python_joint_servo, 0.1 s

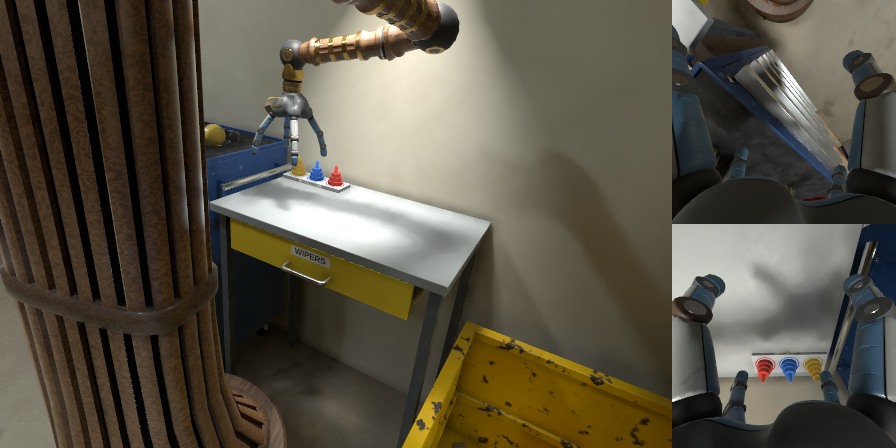R joints 37 80 -108 117 72 -78 54, 544 -71 1019, 0 1 -100, 87 50 1, 195, tips 0 -109 179, 110 0 179, 0 110 179, -110 0 179. L joints 86 78 -115 141 63 -85 51, 398 339 1033, 0 0 -100, -99 14 0, 195, tips 0 110 179, 146 0 158, 0 -110 179, -146 0 157. Torso joints 510. Base. Camera -623 -560 1342, 88 24 -41, 30 -95 8
right.servo_j([0.640, 1.389, -1.886, 2.040, 1.253, -1.369, 0.936])
right.gripper.move(0.195)
right.move_thumb(0.000, -0.109, 0.179)
right.move_index(0.110, 0.000, 0.179)
right.move_middle(0.000, 0.110, 0.179)
right.move_ring(-0.110, 0.000, 0.179)
left.servo_j([1.494, 1.353, -2.003, 2.454, 1.094, -1.475, 0.891])
left.gripper.move(0.195)
left.move_thumb(0.000, 0.110, 0.179)
left.move_index(0.146, 0.000, 0.158)
left.move_middle(0.000, -0.110, 0.179)
left.move_ring(-0.146, 0.000, 0.157)
torso.move(0.510)
base.move(0.000, 0.000, 0.000)

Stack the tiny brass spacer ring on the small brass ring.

right.servo_j([0.645, 1.391, -1.891, 2.054, 1.256, -1.371, 0.945])
right.move_thumb(0.000, -0.110, 0.179)
right.move_middle(0.000, 0.109, 0.179)
left.servo_j([1.493, 1.353, -2.003, 2.453, 1.094, -1.475, 0.891])
